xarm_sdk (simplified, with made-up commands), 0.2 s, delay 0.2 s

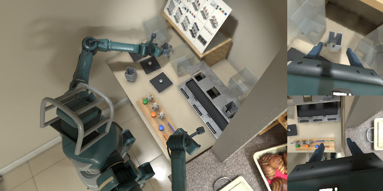R 409 -238 332, 42 6 -90, 17 -99 1, 72. L 641 394 128, 68 19 -71, 26 -97 -2, 78. Base. Camera 183 -412 1392, 14 41 -90, 85 -51 -11
right.set_servo_cartesian([408.5, -237.9, 332.0, 179.2, -25.4, 10.2])
right.set_gripper_position(559)
left.set_servo_cartesian([641.3, 393.6, 127.8, -178.7, -44.8, 14.1])
left.set_gripper_position(603)
base.move(0.0, 0.0, 0.0)

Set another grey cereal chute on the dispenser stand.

right.set_servo_cartesian([408.9, -238.1, 332.1, 179.2, -25.4, 10.2])
left.set_servo_cartesian([654.1, 399.0, 114.7, -179.1, -44.8, 14.9])
base.move(-0.1, 0.0, 0.0)
